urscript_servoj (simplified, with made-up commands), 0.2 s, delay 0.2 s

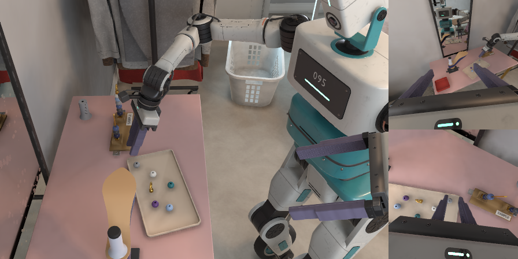R joints 74 51 -80 96 -116 75 50, 572 -286 865, 34 -3 -94, -8 -100 0, 33. L joints 32 70 23 122 -74 86 5, 416 288 1227, 66 -57 -48, -63 -77 5, 128. Torso joints 348. Base. Camera 794 652 1774, -32 -68 -66, -91 41 1
right: servoj([1.2977, 0.8940, -1.4017, 1.6686, -2.0170, 1.3148, 0.8812])
right: rq_move(189)
left: servoj([0.5618, 1.2152, 0.4079, 2.1360, -1.2903, 1.4951, 0.0905])
left: rq_move(0)
set_torso([0.348])
set_base([0.000, 0.000, 0.0000])

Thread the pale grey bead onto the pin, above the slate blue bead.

right: servoj([1.1999, 0.8597, -1.4355, 1.6316, -2.1021, 1.2082, 0.9092])
left: servoj([0.5605, 1.2138, 0.4095, 2.1360, -1.2909, 1.4957, 0.0899])
set_base([0.000, 0.000, -0.0001])
